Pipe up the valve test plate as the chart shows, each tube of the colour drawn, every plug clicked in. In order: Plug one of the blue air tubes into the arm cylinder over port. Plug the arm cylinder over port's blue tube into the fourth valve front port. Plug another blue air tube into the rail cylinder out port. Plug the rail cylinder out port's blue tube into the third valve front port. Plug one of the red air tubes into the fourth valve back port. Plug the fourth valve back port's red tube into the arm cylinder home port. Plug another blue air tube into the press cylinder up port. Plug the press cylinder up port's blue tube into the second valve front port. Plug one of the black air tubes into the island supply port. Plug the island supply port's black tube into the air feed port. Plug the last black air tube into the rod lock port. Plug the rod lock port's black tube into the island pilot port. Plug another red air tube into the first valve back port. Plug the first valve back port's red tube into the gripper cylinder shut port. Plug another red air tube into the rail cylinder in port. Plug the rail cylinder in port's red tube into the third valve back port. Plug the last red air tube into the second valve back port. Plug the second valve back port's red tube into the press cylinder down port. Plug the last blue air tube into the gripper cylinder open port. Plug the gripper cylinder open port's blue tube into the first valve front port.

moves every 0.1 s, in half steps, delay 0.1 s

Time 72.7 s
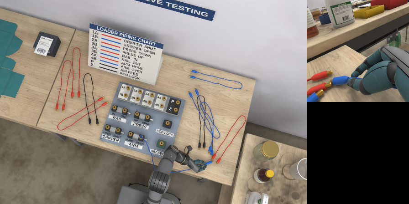C573 R582987304580555526530502405000t513534604i513549605m506537556e517902273

R494378509553514492500m500500501
R487388520567522495500
R478418534574528501500
R470448546574534507500t499502499i500498499
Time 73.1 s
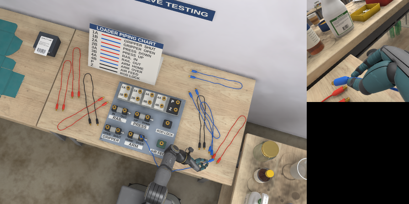C573 R582971304583545533526521406000t513534604i513549605m506537557e513893259

R463474559573538513500t500502499i501497499
R459488568572540519500i500498500
R453496577571542523500
R447500586570542525500t499501500
